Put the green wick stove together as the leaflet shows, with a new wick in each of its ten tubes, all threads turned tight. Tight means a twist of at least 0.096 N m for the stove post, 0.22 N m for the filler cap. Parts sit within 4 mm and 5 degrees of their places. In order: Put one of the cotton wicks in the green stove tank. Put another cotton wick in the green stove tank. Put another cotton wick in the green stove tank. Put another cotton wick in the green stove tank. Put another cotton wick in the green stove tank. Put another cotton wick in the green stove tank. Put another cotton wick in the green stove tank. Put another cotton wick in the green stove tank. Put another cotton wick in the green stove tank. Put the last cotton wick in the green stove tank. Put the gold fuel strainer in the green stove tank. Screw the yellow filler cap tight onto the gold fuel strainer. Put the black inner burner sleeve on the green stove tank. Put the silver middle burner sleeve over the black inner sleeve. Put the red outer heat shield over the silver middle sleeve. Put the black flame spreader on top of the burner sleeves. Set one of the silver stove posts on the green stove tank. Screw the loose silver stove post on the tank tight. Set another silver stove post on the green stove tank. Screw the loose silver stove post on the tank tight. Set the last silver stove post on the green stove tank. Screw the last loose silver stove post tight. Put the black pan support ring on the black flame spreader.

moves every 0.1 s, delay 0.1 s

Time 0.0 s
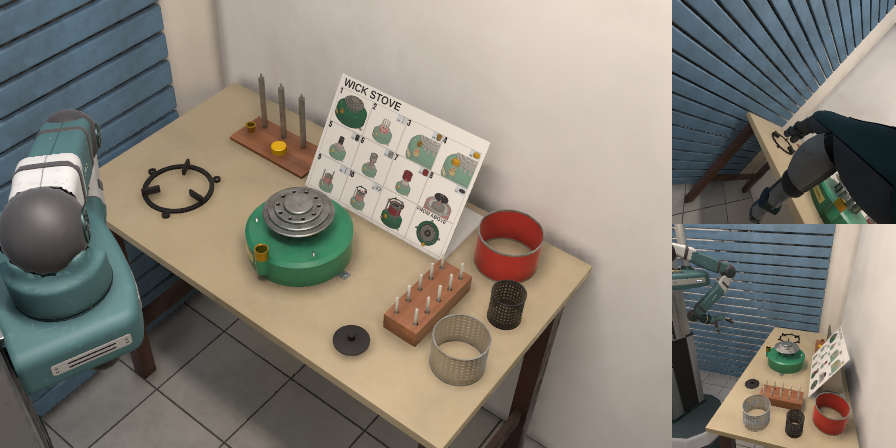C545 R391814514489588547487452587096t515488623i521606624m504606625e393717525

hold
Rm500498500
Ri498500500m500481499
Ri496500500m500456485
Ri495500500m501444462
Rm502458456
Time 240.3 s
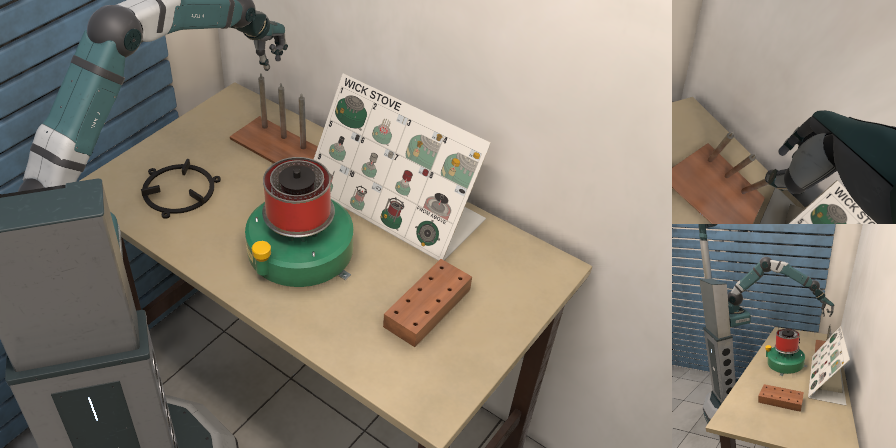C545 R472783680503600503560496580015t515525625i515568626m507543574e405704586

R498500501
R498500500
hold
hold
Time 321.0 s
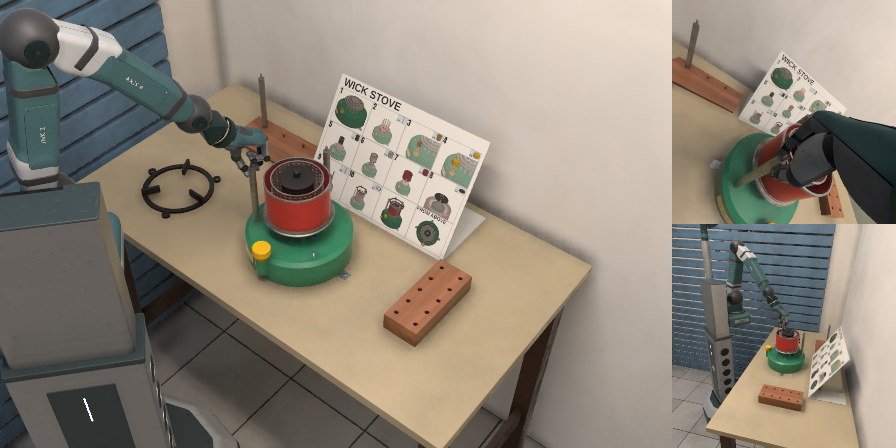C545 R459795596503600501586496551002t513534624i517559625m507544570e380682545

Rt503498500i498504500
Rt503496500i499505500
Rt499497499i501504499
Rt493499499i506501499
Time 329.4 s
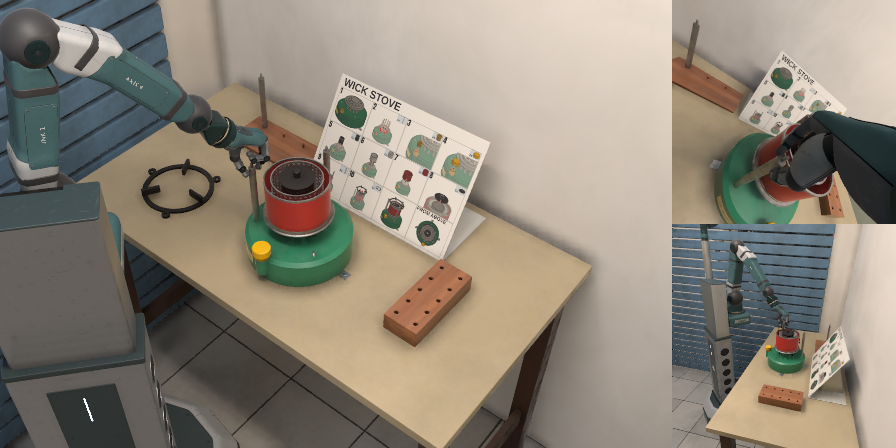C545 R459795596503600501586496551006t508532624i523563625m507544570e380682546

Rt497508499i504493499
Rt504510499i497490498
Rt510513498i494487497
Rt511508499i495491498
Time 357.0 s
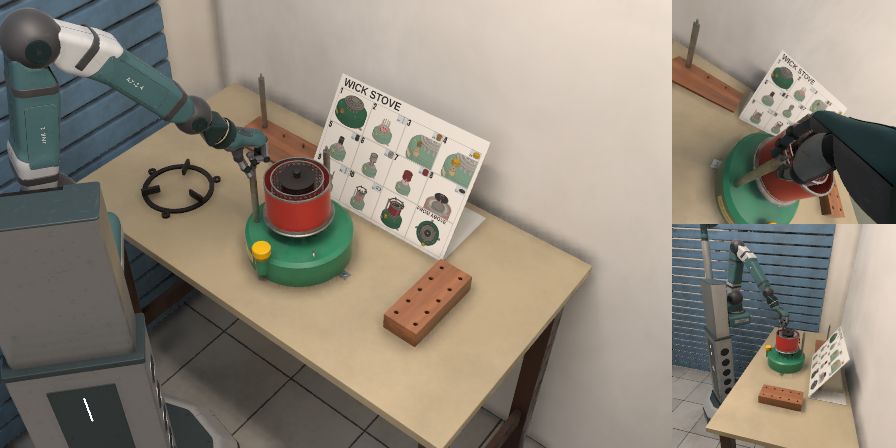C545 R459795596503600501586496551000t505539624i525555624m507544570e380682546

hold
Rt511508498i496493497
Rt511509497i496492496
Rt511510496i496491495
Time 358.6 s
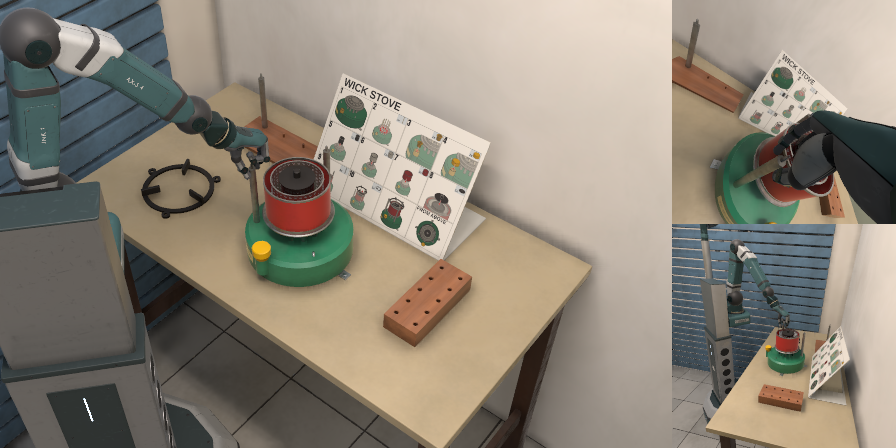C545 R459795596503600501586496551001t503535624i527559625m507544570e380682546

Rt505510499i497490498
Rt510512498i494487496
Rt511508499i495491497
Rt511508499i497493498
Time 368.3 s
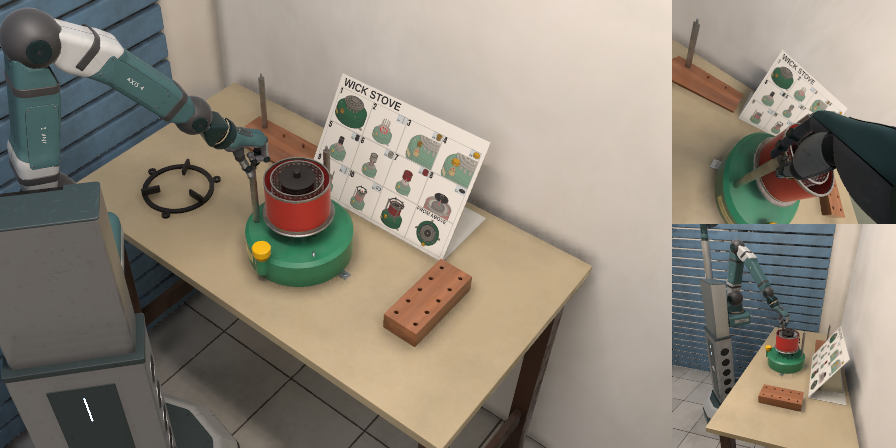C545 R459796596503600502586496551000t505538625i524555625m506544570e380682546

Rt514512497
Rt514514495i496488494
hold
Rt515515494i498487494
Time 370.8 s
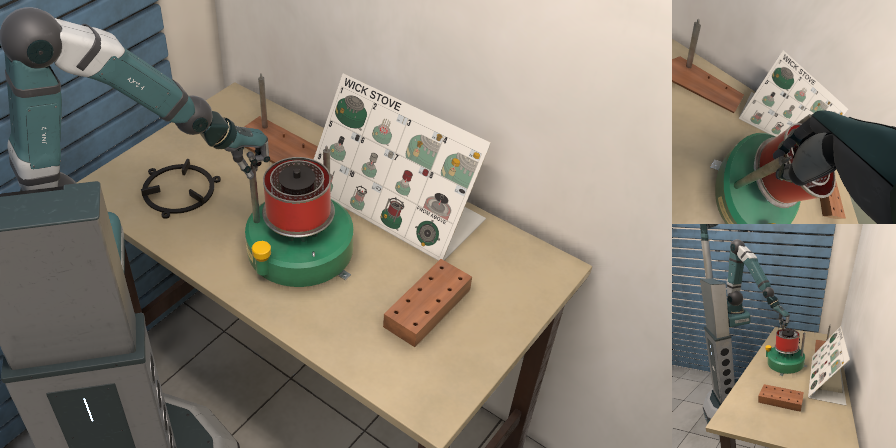C545 R459796597503600502586496551000t504537624i519555625m506544570e381682546

Rt513515496
Rt513509498i500495498
R501499497500501500500t513498500i498505500
Rt513494501i497509501
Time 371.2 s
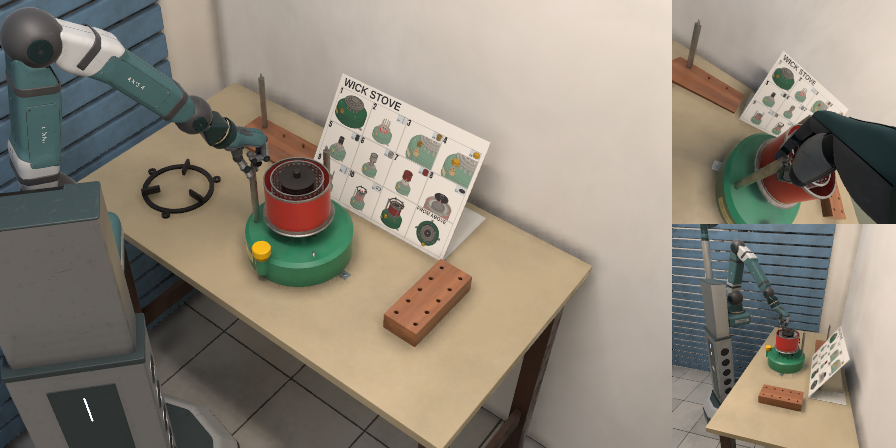C545 R459796597503600502586496551001t505535624i517557625m506544570e381682546

hold
Rt504498500i499504500
R500500499t500499500i500502500
Ri501501500
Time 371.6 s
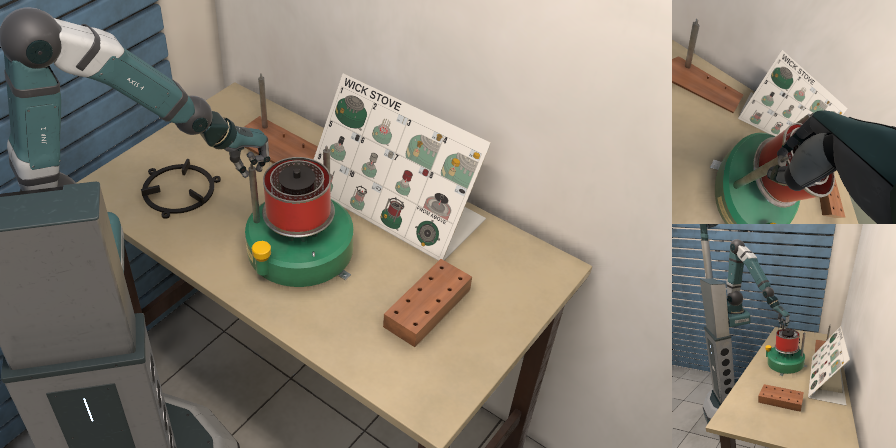C545 R459796596503600502586496550008t515530624i515563625m506544570e381682546

Rt500499500i500499500
Ri499500500m500499503
Ri499500500m500499504
hold
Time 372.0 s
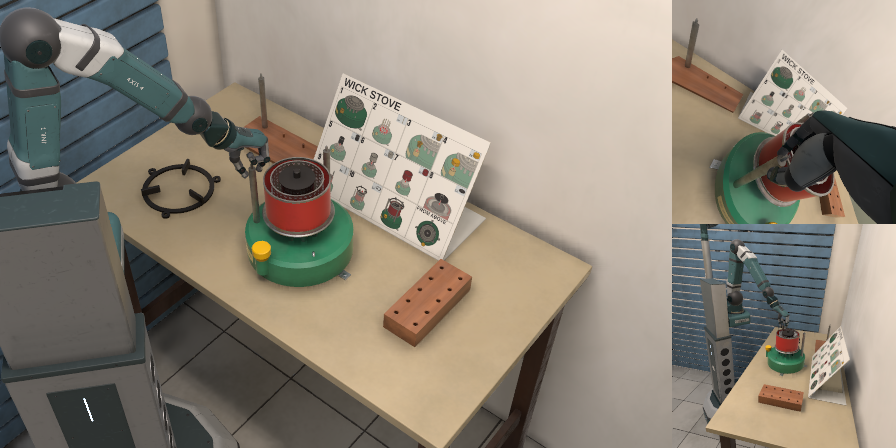C545 R459796596503600502586496550009t515529624i515564625m506543572e380682546

R500493500
R500484500
R500477500
R500476500
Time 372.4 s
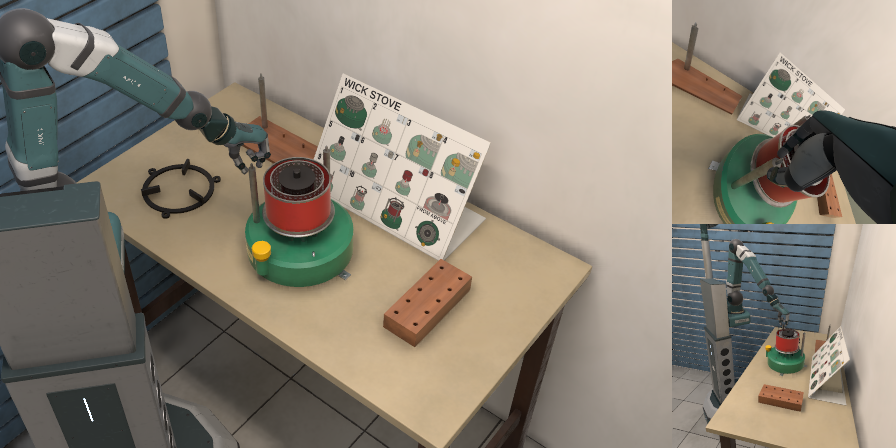C545 R459789596503600502586496550009t515529624i515564625m506543574e376681543

R500481506500499500500
R500490514500497500500t500498500i500503500
R500498527500494500500t500496500i500504500
R499503540500491500500i500504500
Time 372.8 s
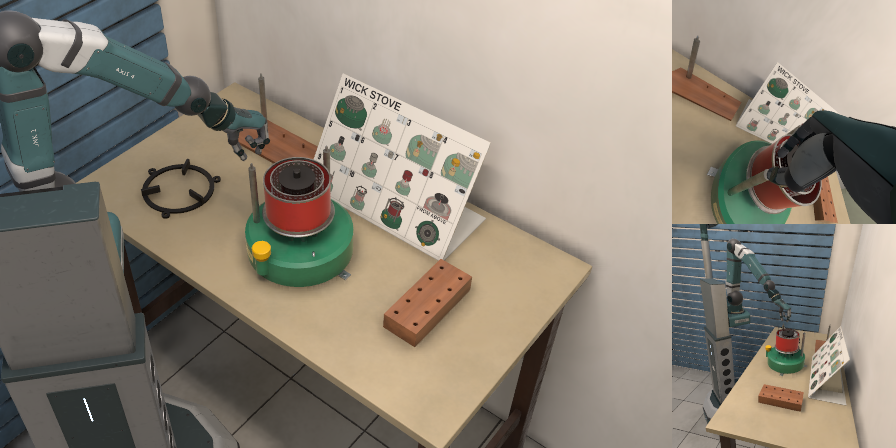C545 R459785601503600502584496554011t515528624i515566625m506543574e376681543

R498506550500490500500
R498508556500489500500
R498508558501489500500
R497509559501490500500
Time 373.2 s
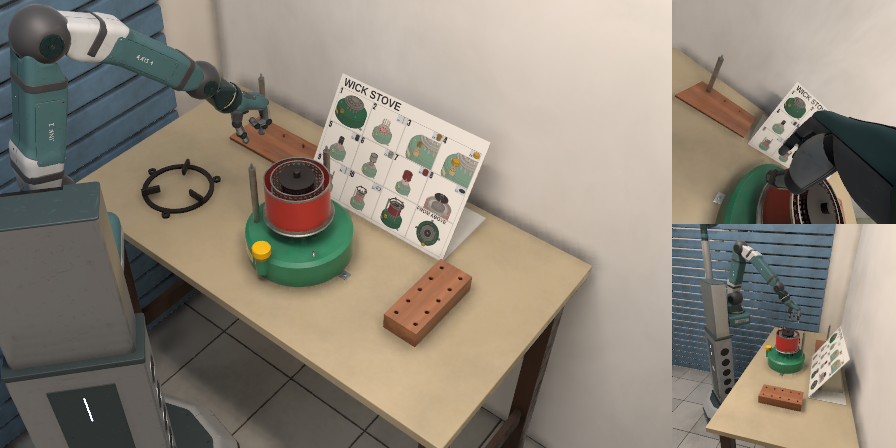C545 R459788622503600502575497566015t515526624i515568625m506543574e385684553

R496509559501491500500
R496510559501491500500
R496510559501492500500
R497510558501492500500
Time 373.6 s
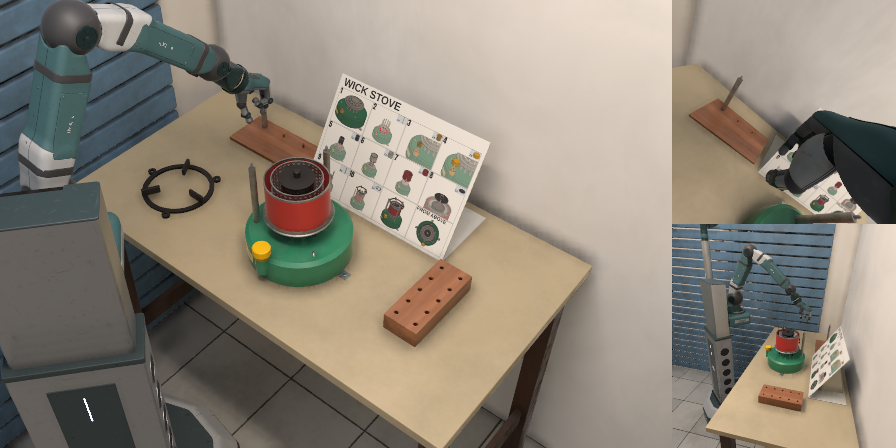C545 R459792646502600502566497575015t515526624i515568625m506543574e394689567

R497510558501493500500
R497510558501493500500
R497510558501493500500
R497510558501494499500
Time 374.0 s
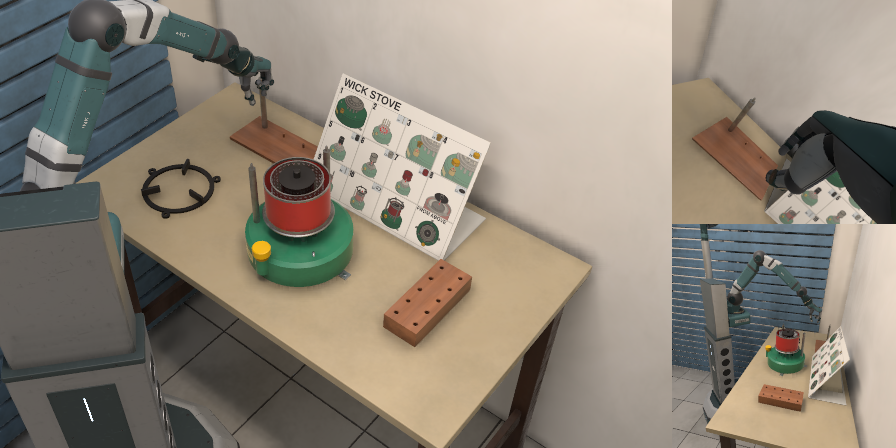C545 R458796669502600502558497581015t515526624i515568625m506543574e399698581

R497510558501494499500
R497509557501495500500
R497509555501495500500
R498509552501496500500
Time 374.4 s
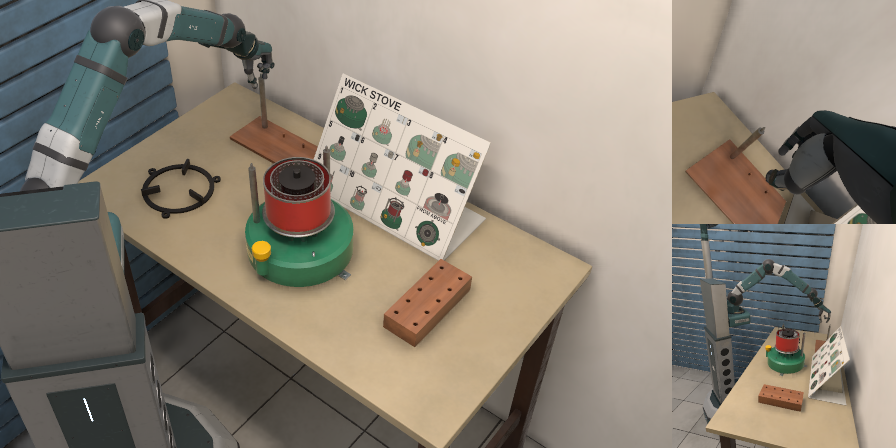C545 R458800692501600502552498586015t515526624i515568625m506543574e403711595

R498507542501497499500
R499505529501498499500
R499502516
hold
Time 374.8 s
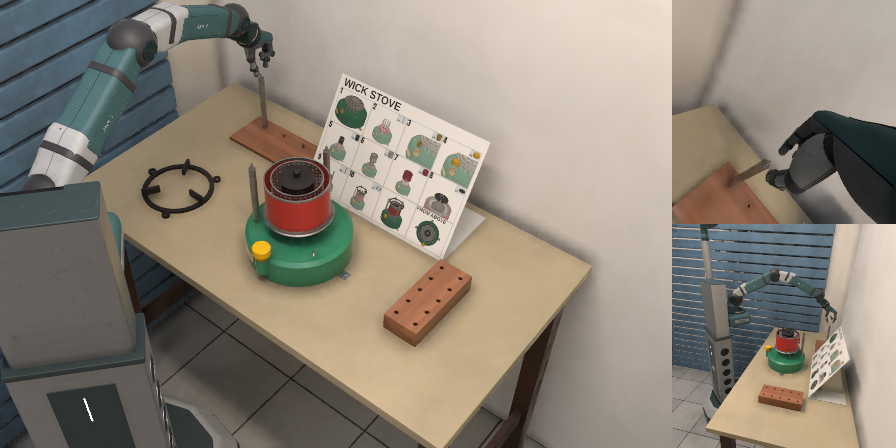C545 R457802705502600502548497588015t515526624i515568625m506543574e405722603

R499500501501500500500
hold
hold
hold
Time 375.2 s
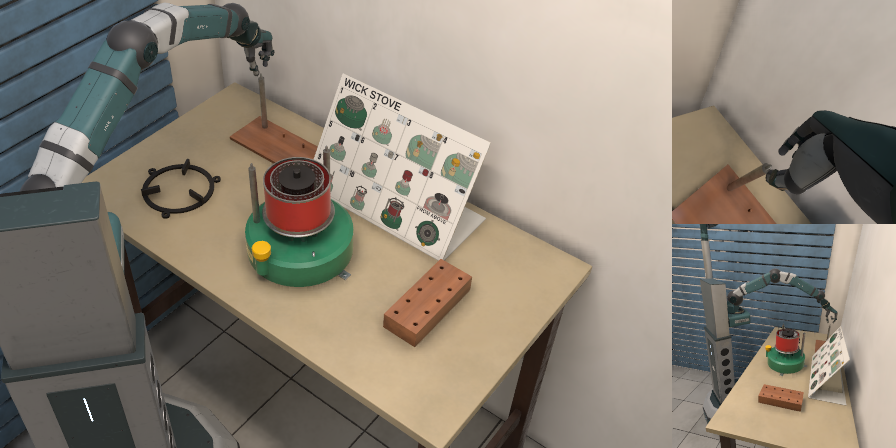C545 R457802705502600503548496587015t515526624i515568625m506543574e405722603

hold
R500506500
R500513500
R499518500
R499518500
R500515500
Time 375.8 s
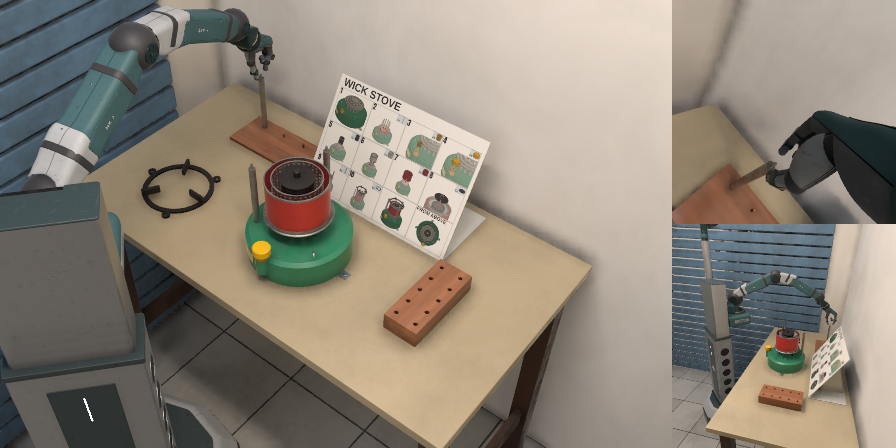C545 R457807705502600503548497587015t515526624i515568625m506543574e405724605

R500512500
R500507500
hold
hold
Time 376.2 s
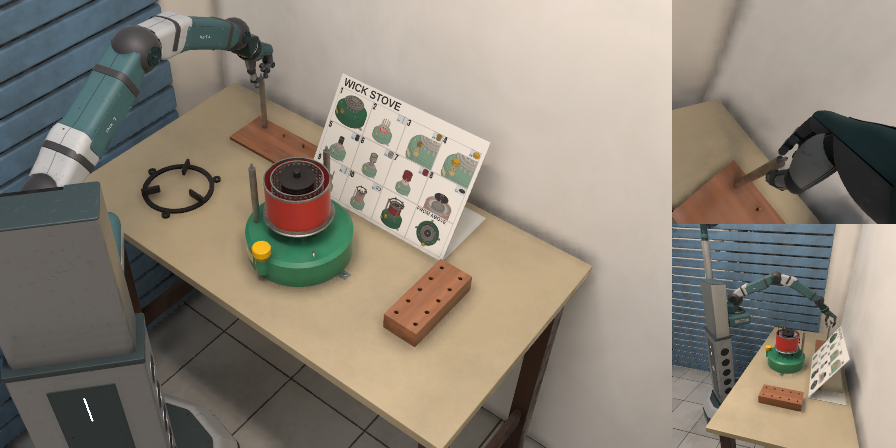C545 R457811705502600503548496587015t515526624i515568625m506543574e406726605

Rt500505500i500495500
hold
Rt500505500i500495500
Rt500504500i500495500
Rt500504500i500495500
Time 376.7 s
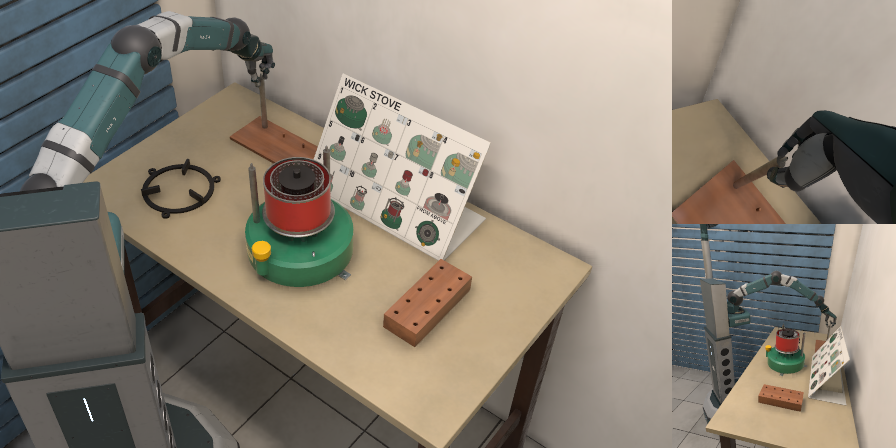C545 R457811705502600503548496587008t515530624i515563626m506543574e406726605

Rt500504500i501495500
Rt500499500
Rt501505498i501494498
Rt501511496i501489496m500500497
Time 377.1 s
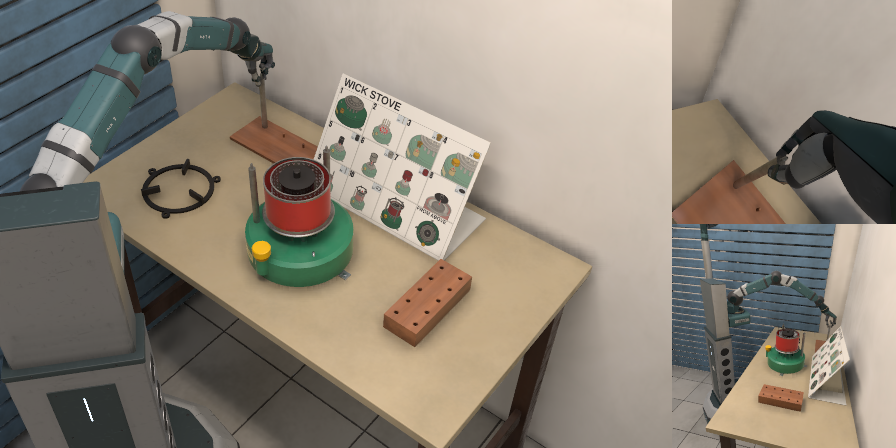C545 R457811705502600503548496587005t515531625i516560626m506543574e406726605

Rt502517494i502486494
R500498500m500500497
R500494500i502486495m500500497
R500490500m500500497
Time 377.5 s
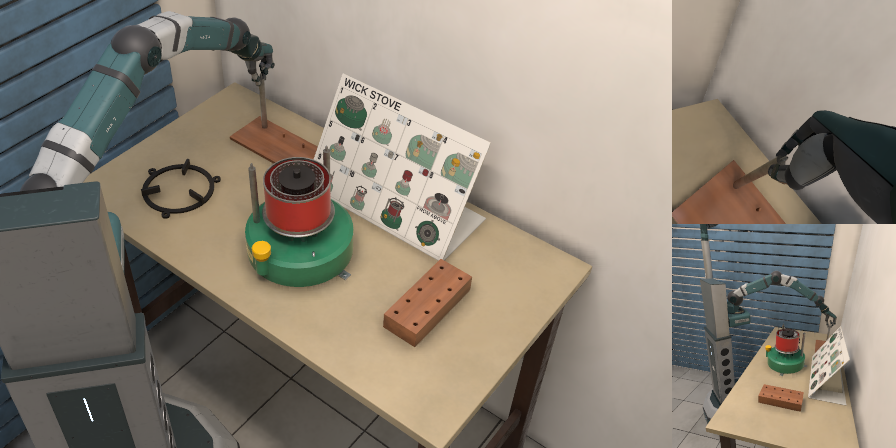C545 R457811705502600503548496587002t516534624i516559625m506544571e406725605

R500488499t501515496m500500497
R501486498
R502484495m500500497
R506481487500502500500
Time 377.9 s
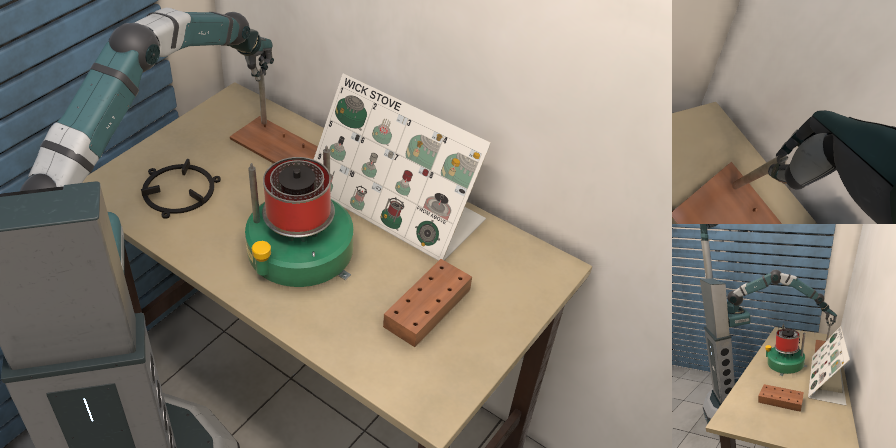C545 R457806705502600503548496587002t515534624i516559625m507544568e405722604

R513477475500504500500
R518473464500505500500m500500497
R521471457500506500500
R523472454499507500500
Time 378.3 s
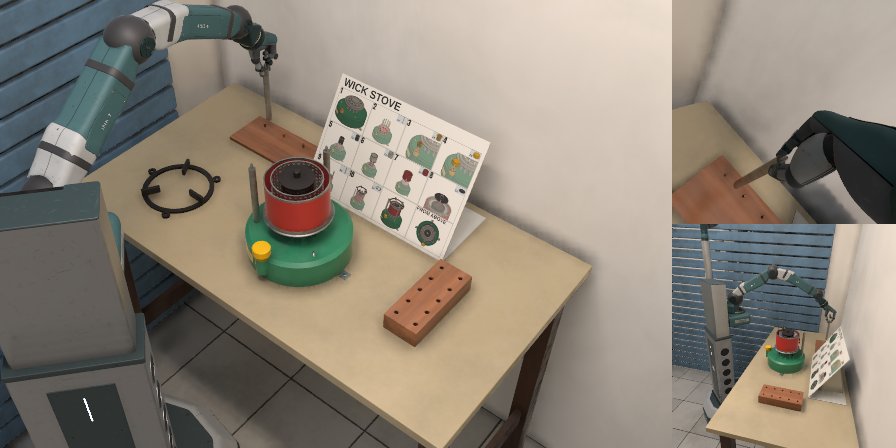C545 R463795691502600504554496584002t515534624i516559625m507544564e405711594

R524472453499507500500m500501498
R524472453499508500500
R523472453499508500500
R523473451499508500500
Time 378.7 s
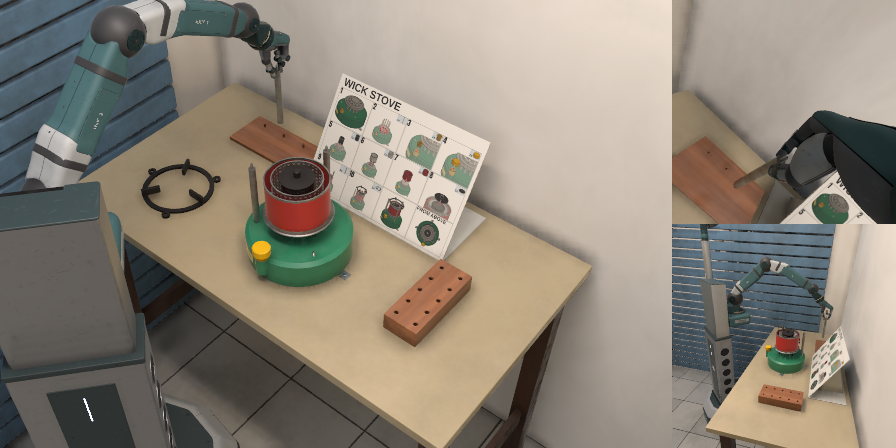C545 R473783672503600503563496578003t515534624i516559625m507545562e404701582

R522474450499508500500
R520474450499509500500
R519473449500509500500
R518473448499509500500
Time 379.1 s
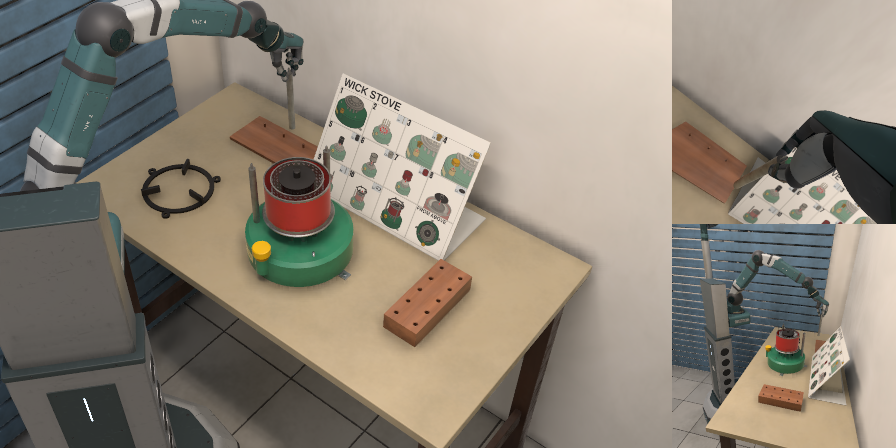C545 R480774655503600503571496571003t515534624i516559625m507545562e401693570

R516474447499509500500
R514475447499509500500
R513475446499509500500
R512475446499509500500
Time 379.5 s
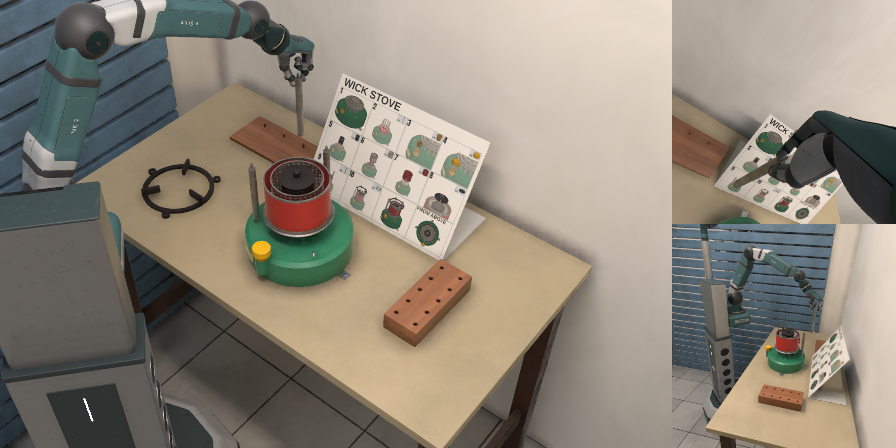C545 R485763634503600503579496561003t515534624i516559625m507545562e395687558

R510476445499510500500
R508476444500510501500
R507476444499510500500
R507476444499510500500
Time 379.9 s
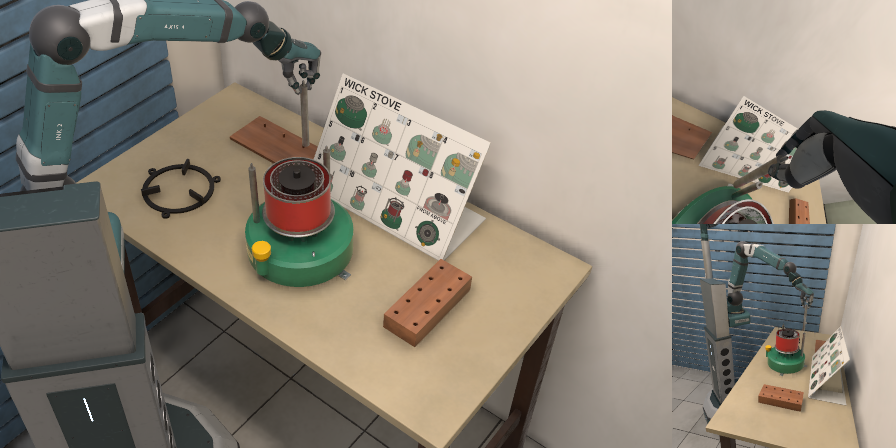C545 R488754612503600502587496549003t515534624i516559625m507545562e387683549

R507477444499511500500
R507477443500512501500
R507477443499512500500
R506482447499511500500
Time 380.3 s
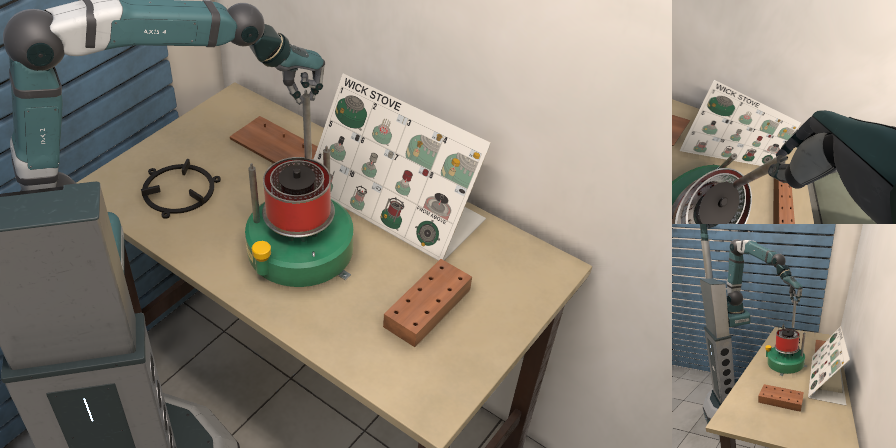C545 R490744590503600502594496535003t515534624i516559625m507545562e380682543

R506491454499509500500
R505508463499508500500
R504529471499506500500
R503547479499504500500
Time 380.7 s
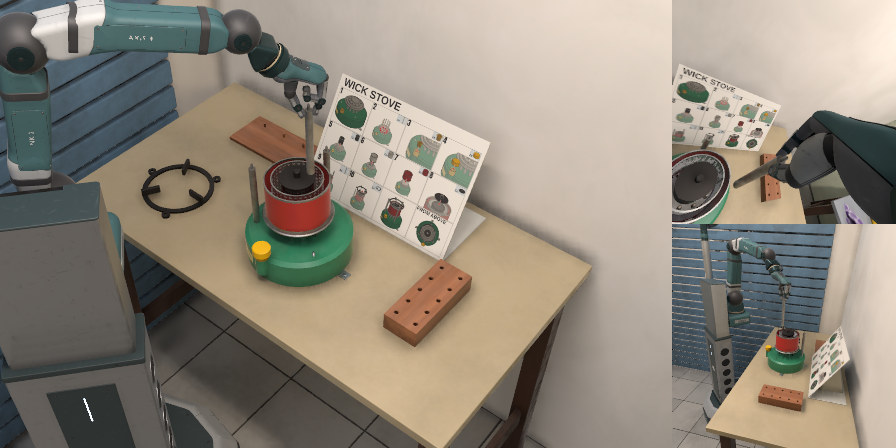C545 R492744573504600501597496523003t515534624i516559625m507545562e378681541

R502555487
R501558493500501500500
R501558497500501500500
R500557499
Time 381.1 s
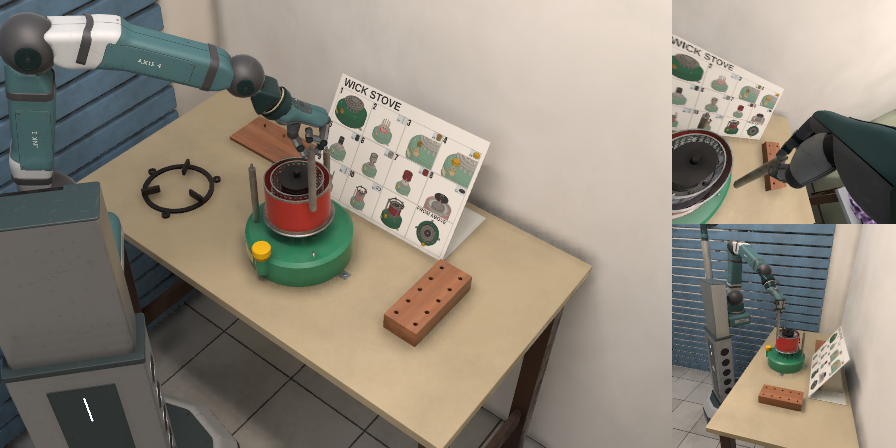C545 R492766569503600501598497520003t515534624i516559625m507545562e384682542

R500554499
R500545499
R500532500
R499519500
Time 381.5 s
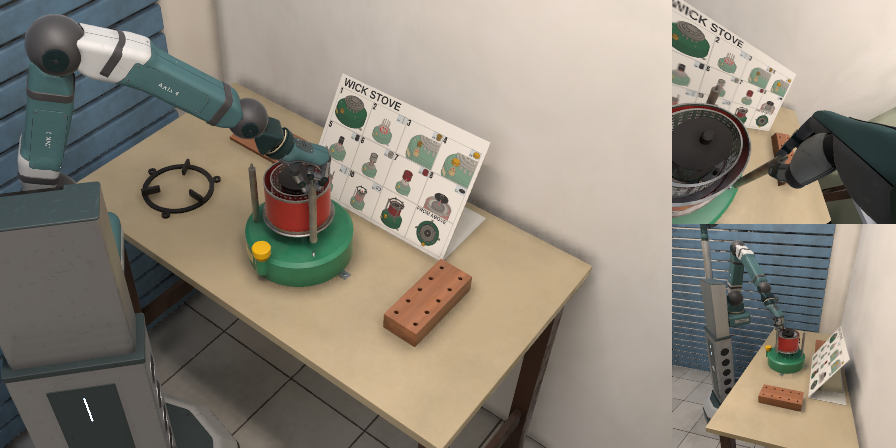C545 R493788568503600501598497520003t515534624i516559625m507545562e394685544

hold
R500501500
hold
hold
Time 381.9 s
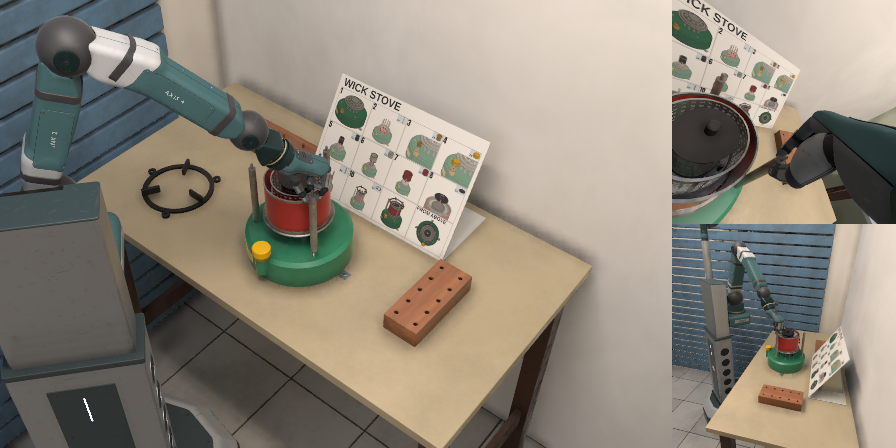C545 R493790568504600501598496520003t515534624i516559625m507545562e395685545

hold
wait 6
R499501500
R499502500
R499503500
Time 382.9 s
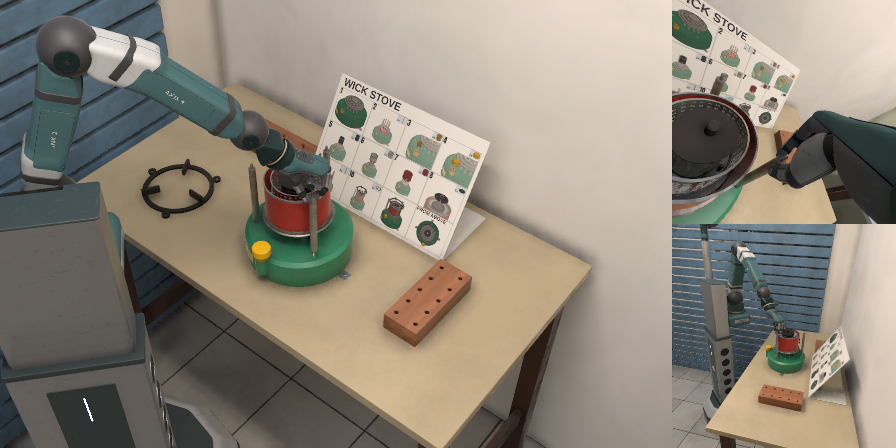C545 R492791568504600501598496520003t515534624i516559625m507545562e395685545

R499504500
R499505500
R500505500
R501504500
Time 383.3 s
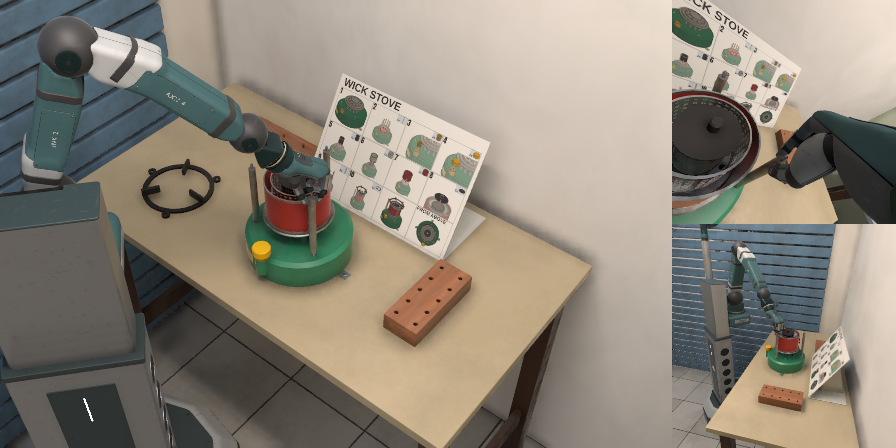C545 R492792568503600501598497520003t515534624i516559625m507545562e396685545

R500504500
R500504500
R500505500
hold
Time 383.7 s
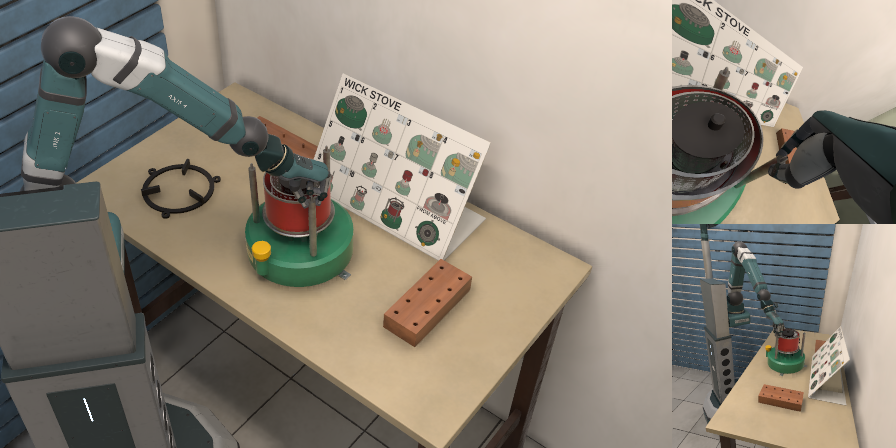C545 R492794568503600501598496520002t515534624i516559625m507545562e397686545

R500500500
hold
R500500500
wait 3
Rt501513496i502487496
Rt501505498i501495498m500500501
Rt500495500i500504500m500500502
Rt498496500i501504500m500500503
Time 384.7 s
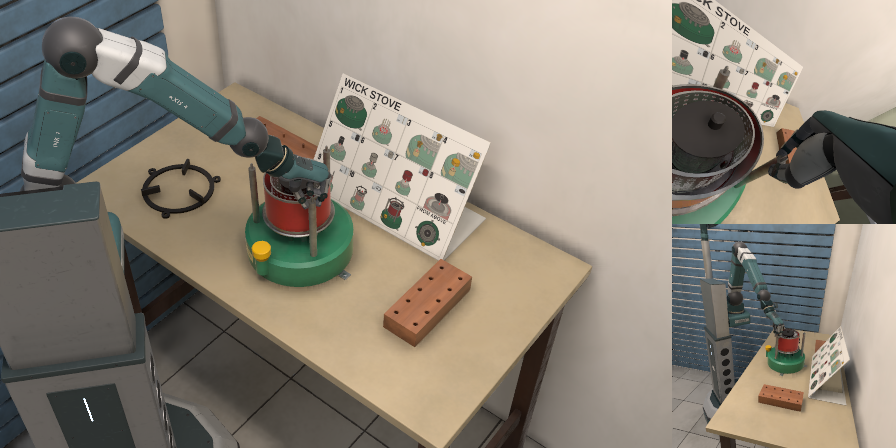C545 R492794568503600501598496520003t515533624i516560625m507545563e397686545

Rt494498500i506503500
Rt490502500i510499500m500499503
Rt489505500i511495500
Rt493506500i507494500
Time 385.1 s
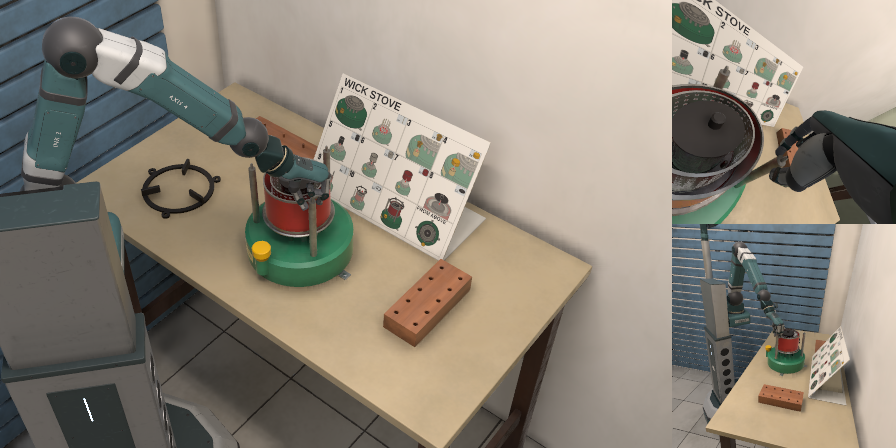C545 R492794568503600501598496520006t508531624i523562625m507544566e397686545

Rt500508500i500492499m500500501
Rt507511499i495489497
Rt510513498i493487496m500500501
Rt511508499i496492498
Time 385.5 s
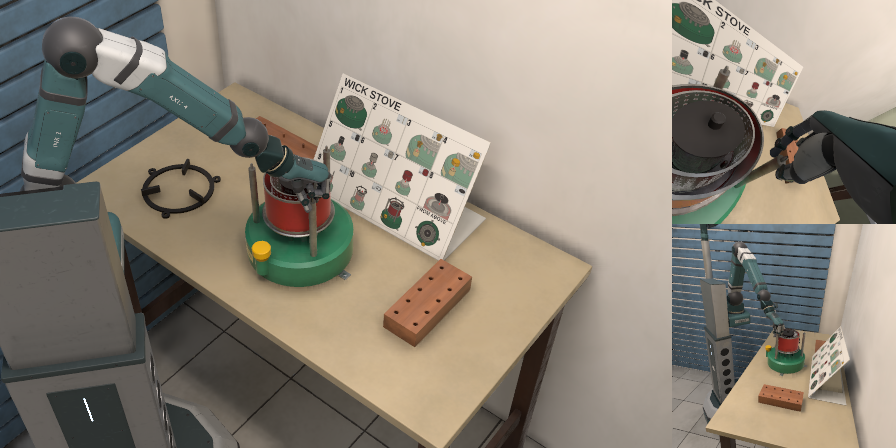C545 R492794568503600501598496520000t505538624i525554625m507544567e397686545

Rt511508498m500500501
Ri497492496
Rt511510497i496491496
Rt511511496i496490495
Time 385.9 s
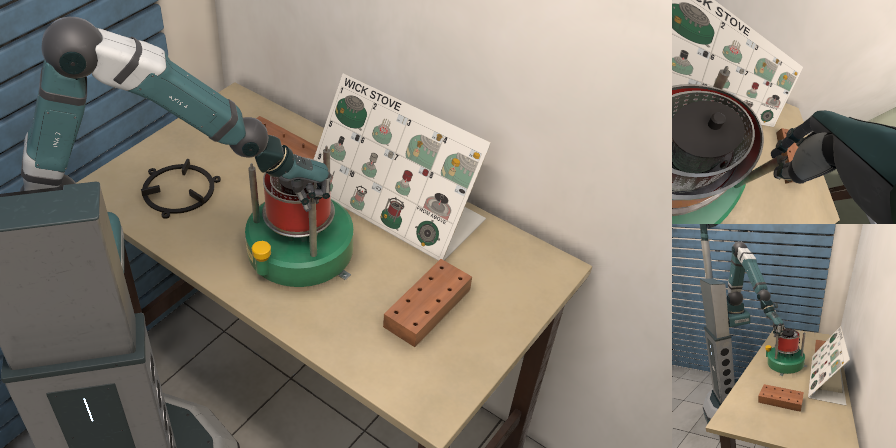C545 R492794568504600501598496520000t508536625i523556626m507544568e397686545

Ri496490496
Rt510513495i497489495
hold
Rt508514495
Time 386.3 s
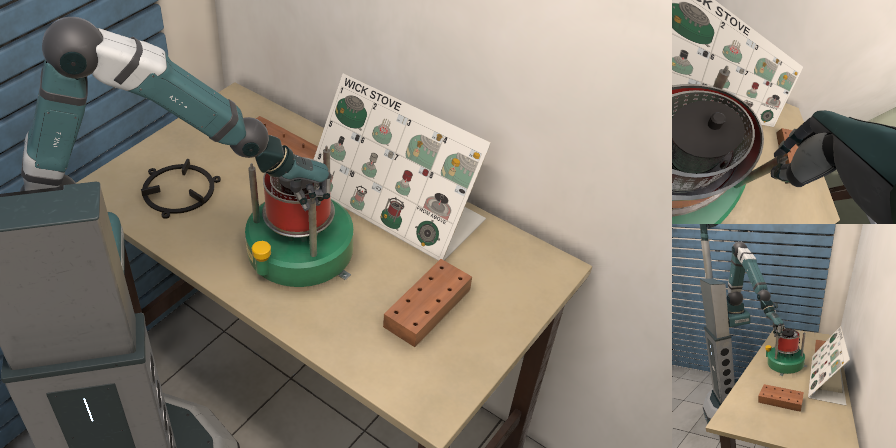C545 R492794568503600501598496520002t512534625i518558626m507544568e397686545

Rt503499500i498501500m500500501
Rt503496500i498504500
Rt502496500i499505500
Rt497497500i503503500
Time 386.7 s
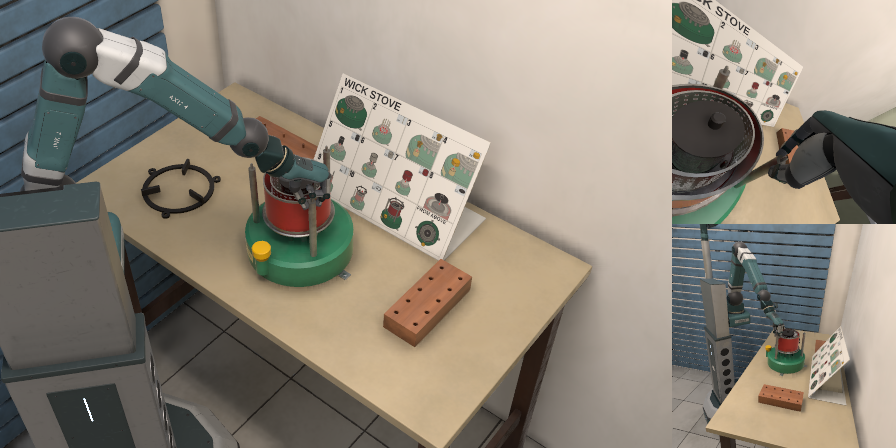C545 R492794568504600501598496520006t516531625i515561626m507544569e397686545

Rt491501500i508500500
Rt488504500i511496500
Rt489506500i509494500
Rt497508499i504493499
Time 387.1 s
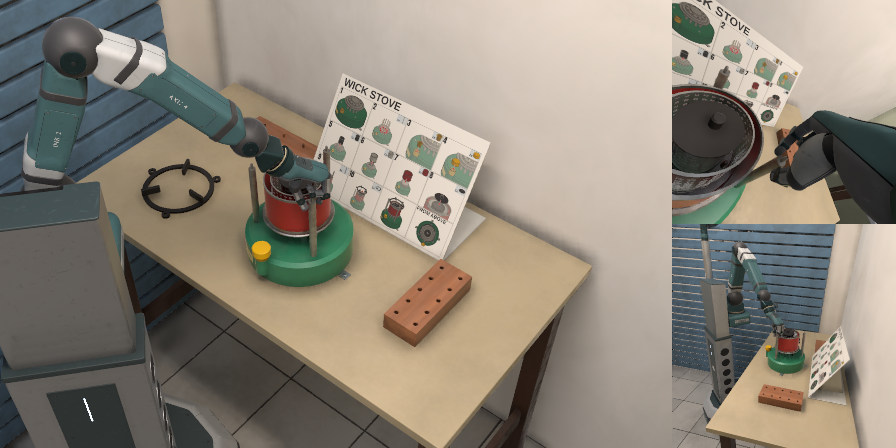C545 R492794568503600501598496520005t506532625i525561626m507544569e397686545

Rt505511499i498490498
Rt510513498i494487496
Rt511508499i495491497
hold
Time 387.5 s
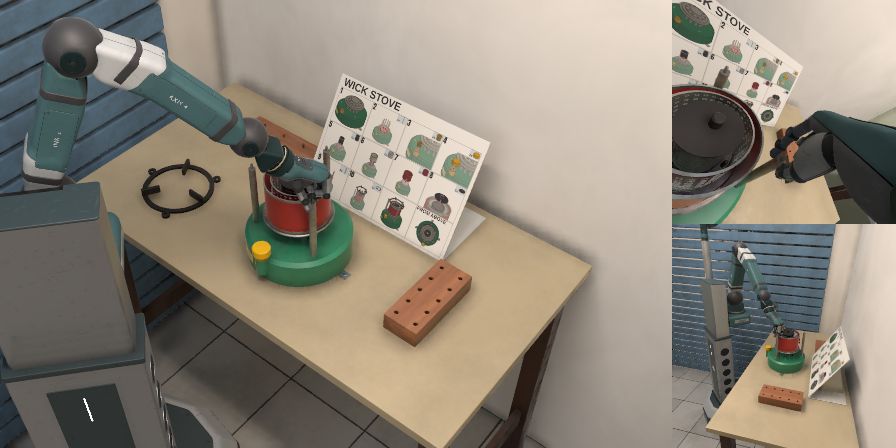C545 R492794568503600501598496520000t505538624i525554625m507544569e397686545

Rt511508498i496492497
Rt511509497i496492496
Ri496491496
Rt511511496i497490496
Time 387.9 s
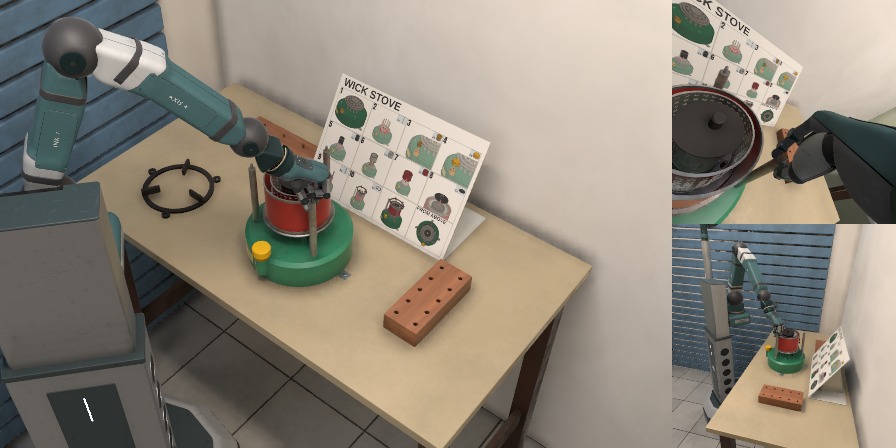C545 R492794568504600501598496520000t508536625i522557626m507544569e397686545

Rt510512496i497489496
hold
Rt508514495
Rt504500500i498501500
